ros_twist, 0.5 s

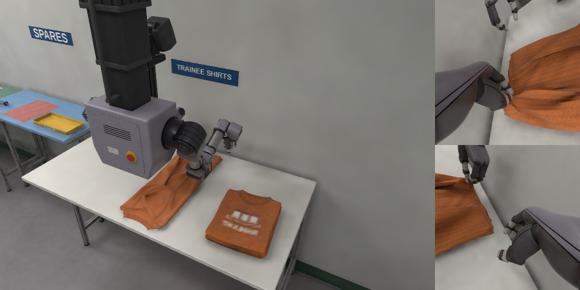R 604 -122 907, 0 0 -100, 83 56 0, 37, tips 15 21 124, 23 73 125, 5 73 125, -13 74 122, -34 74 109. L 619 143 859, 0 0 -100, -43 90 0, 0, tips 15 -46 122, 21 -57 125, 5 -57 124, -11 -53 121, -29 -54 110. Base. Camera -780 -741 1900, 76 38 -53, 45 -89 2

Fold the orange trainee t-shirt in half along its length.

right_twist: {linear: {x: 0.000, y: 0.000, z: 0.000}, angular: {x: 0.00, y: 0.00, z: 0.00}}
right_gripper: {position: 0.038}
right_thumb: {thumb_x: 0.000, thumb_y: 0.000, thumb_z: 0.000}
right_index: {index_x: 0.000, index_y: 0.000, index_z: 0.000}
right_middle: {middle_x: 0.000, middle_y: 0.000, middle_z: 0.000}
right_ring: {ring_x: 0.000, ring_y: 0.000, ring_z: 0.000}
right_little: {little_x: 0.000, little_y: 0.000, little_z: 0.000}
left_twist: {linear: {x: 0.002, y: -0.016, z: -0.003}, angular: {x: 0.00, y: 0.00, z: 0.02}}
left_gripper: {position: 0.000}
left_thumb: {thumb_x: 0.001, thumb_y: -0.002, thumb_z: -0.002}
left_index: {index_x: 0.000, index_y: 0.000, index_z: 0.000}
left_middle: {middle_x: 0.000, middle_y: 0.000, middle_z: 0.000}
left_ring: {ring_x: 0.000, ring_y: 0.000, ring_z: 0.000}
left_little: {little_x: 0.000, little_y: 0.000, little_z: 0.000}
cmd_vel: {linear: {x: 0.000, y: 0.000}, angular: {z: 0.000}}
